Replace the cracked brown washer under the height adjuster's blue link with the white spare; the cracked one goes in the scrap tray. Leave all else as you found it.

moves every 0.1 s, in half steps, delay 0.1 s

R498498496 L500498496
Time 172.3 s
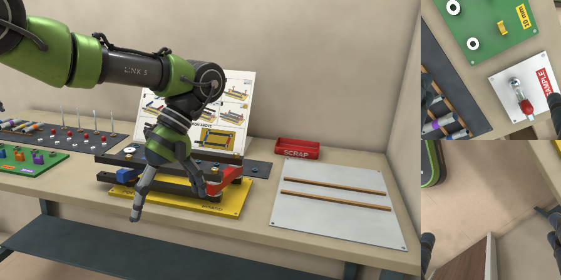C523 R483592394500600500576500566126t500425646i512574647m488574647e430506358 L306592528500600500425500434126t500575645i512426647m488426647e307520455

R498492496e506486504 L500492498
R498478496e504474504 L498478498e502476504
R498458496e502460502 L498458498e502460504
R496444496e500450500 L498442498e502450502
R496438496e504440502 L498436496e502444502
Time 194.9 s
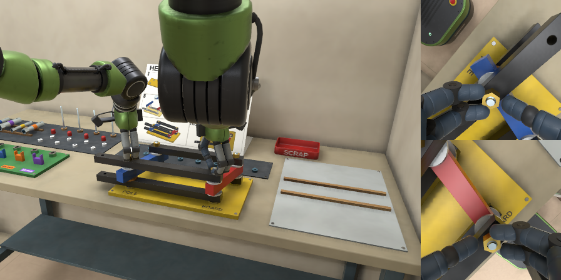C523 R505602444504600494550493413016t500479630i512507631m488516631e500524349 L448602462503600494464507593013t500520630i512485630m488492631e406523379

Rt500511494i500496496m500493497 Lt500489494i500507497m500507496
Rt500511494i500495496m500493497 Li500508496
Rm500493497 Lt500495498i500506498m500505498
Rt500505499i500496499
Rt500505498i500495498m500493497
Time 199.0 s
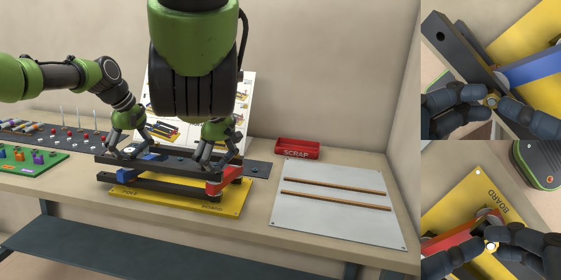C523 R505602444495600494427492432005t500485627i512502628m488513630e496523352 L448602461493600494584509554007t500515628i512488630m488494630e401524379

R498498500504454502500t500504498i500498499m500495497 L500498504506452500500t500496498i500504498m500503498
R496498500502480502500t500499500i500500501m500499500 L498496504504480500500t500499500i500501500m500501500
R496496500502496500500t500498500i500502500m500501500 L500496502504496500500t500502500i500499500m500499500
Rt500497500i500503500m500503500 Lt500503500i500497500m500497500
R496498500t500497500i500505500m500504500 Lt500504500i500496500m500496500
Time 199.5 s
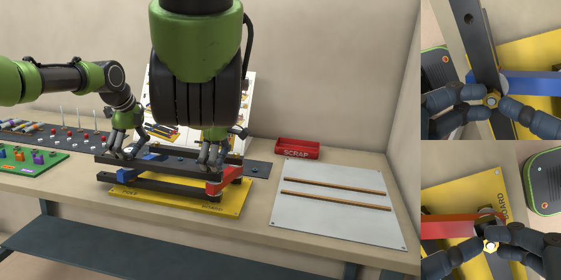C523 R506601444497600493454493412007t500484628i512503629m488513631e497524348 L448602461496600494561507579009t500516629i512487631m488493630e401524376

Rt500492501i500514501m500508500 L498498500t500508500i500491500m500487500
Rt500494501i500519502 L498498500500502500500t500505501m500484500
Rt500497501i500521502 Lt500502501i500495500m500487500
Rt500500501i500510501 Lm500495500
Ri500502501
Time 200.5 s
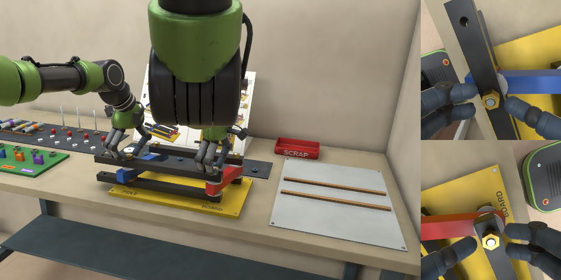C523 R505601444496600494447493415028t500477629i512522631m488522631e497524348 L448602462496600494566507575027t500523629i512478631m488478630e401524376

R502498498500606500500 L500496500500606500500
R502496500500616498500 L502496500500616498500
R502498498500620498500 L502498500500618498500
R502498498500620498500 L502498500500620498500
R500498498500620498500 L502498498500620498500
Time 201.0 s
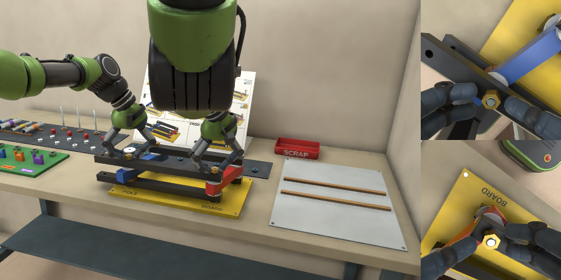C523 R505601444493600498405492470028t500477629i512522630m488522631e495521356 L448601462492600498599508514027t500523629i512478631m488478630e402523383

R500496498500618498500 L502498496500618498500
R500496498498618498500 L500496496498618498500
R500498496498620500500 L500496498498618498500
R500498496498620500500 L500498498498618500500
R500498496500620500500 L500498498498618500500
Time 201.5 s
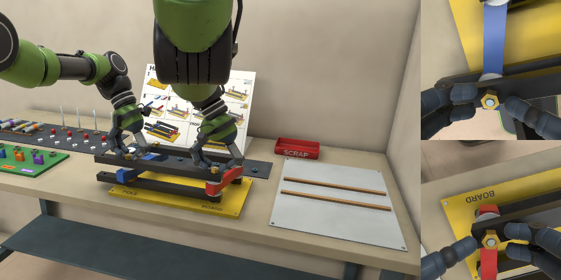C523 R505601444494600504415493551028t500477629i512522630m488522631e495516369 L448602462494600505576507435027t500523629i512478631m488478630e406518394

R500498496500618500500 L500498496500618500500
R500498496498618500500 L500496496498618500500
R500496496498618500500 L500498496498618500500
R500496498500620500500 L498496496498618502500
R500498496500620502500 L498498496500618500500
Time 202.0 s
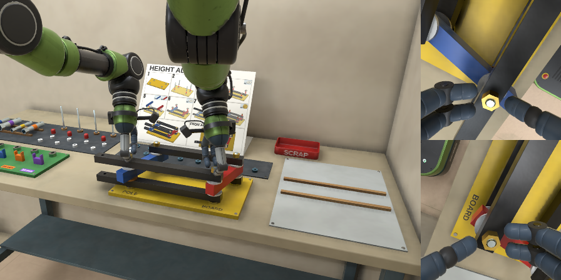C523 R505602444499600507474493596028t500477629i512522630m488522631e499510378 L448602462500600507511507401027t500523629i512478631m488478630e413512403

R500498496500620502500 L498498496500618500500
R498498496500620502500 L498498496500620500500
R498498496500620502500 L498498496500620502500
R498498498500618502500 L498498498500620502500
R498498498500618500500 L498496498500618502500
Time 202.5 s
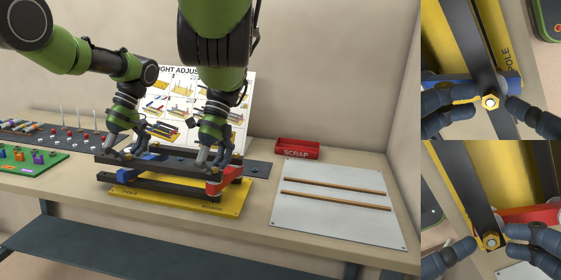C523 R505601444505600506562492578028t500477629i512522630m488522631e503512375 L448602462506600505427508432027t500523629i512478631m488478630e417511402

R498498498500620500500 L498498498500618502500
R498498498500620500500 L498498498502618502500
R498498498502620502500 L498498498502618500500
R498498498502620502500 L498498498502618500500
R500500498502620500500 L498500498500618500500
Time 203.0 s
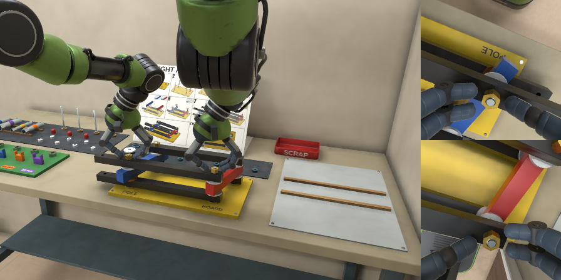C523 R505601445508600500600492505028t500477629i512522630m488522631e503518364 L448602462507600499401507510027t500523629i512478631m488478630e415516393

R500500498502620500500 L500500498502618500500
R500500498502618500500 L500500498502618500500
R498500498502614500500 L500500496502614500500
R498498498502594500500 L498500498502594500500
R498498498504568500500t500504500i500496500m500496500 L498500498502568500500t500496500i500504500m500504500
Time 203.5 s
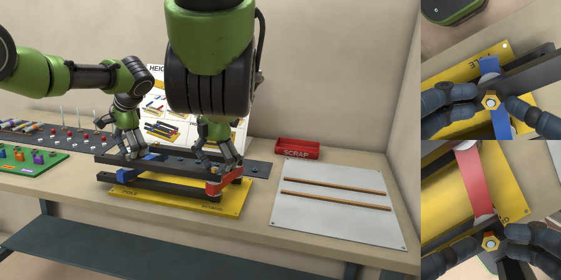C523 R506602444505600494569492428028t500477629i512522630m488522631e501523352 L448602462504600493441508580027t500523629i512478631m488478630e409521382

R498498498502538500500t500505500i500495500m500495500 L498500498502538500500t500495500i500505500
R498500498502518500500t500505500i500495500m500495500 L498498498502518500500t500495500i500505500m500504500
Rt500505500i500495500m500495500 Lt500495500i500505500m500504500
Rt500505500i500495500m500495500 Lt500495500i500505500m500504500
Rt500505500i500495500m500495500 Lt500495500i500505500m500504500
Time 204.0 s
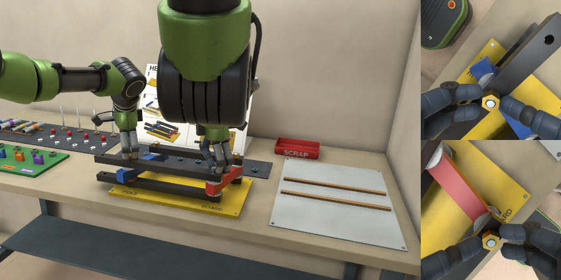C523 R505602444503600494544493411017t500483629i512516630m488517631e500524349 L448602462502600493468507594017t500517629i512483631m488482630e406523379

Rt500499500i500495500m500495500 Lt500501500i500505500m500504501
Ri500495500m500495500 Li500505500m500504501
Rt500503498i500499499m500499499 Li500499500m500505501
Rt500508496i500497497m500497497 Li500498500m500505500
Rt500512494i500495496m500495496 Lt500499499i500501499m500501499
